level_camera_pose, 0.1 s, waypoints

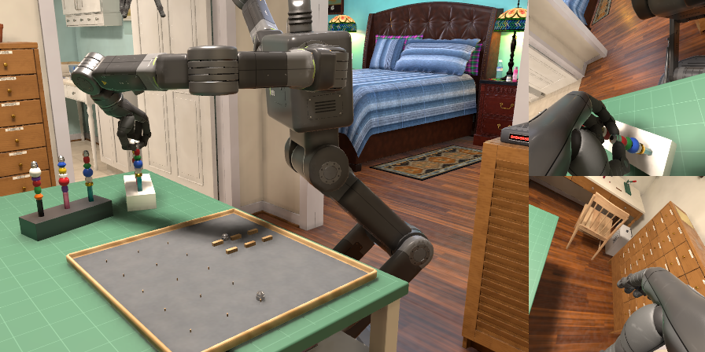R -383 -55 1679, 0 100 0, -97 0 -26, 96, tips 15 -12 123, 21 106 124, 4 106 125, -13 107 122, -28 104 102. L -316 281 1203, 0 100 1, -41 0 -91, 2, tips 18 -34 106, 19 -57 108, 7 -45 63, -10 -42 56, -22 -42 51. Base. Camera 423, 0 28 96, 100 1 0
R404486670500600500403500474096t500500500i500500500m500500500r500500500l500500500 L421570551500600501459500409002t500500500i500500500m500500500r500500500l500500500 B500500500

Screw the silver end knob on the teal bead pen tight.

R405486670500600500403500474096 L421570551499600500415500448000t500496498i501504498r501500501
